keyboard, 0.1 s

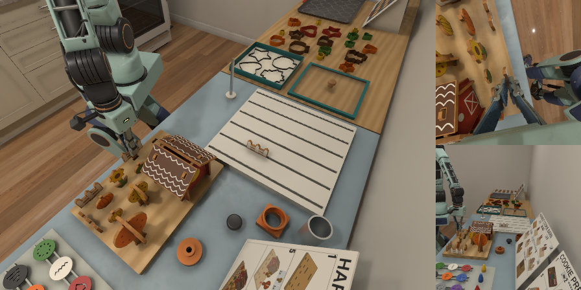R -263 539 399, -1 100 0, -83 -1 56, 6. Base. Camera 609, 0 79 61, 100 0 0

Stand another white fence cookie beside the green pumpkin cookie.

> f1 x2
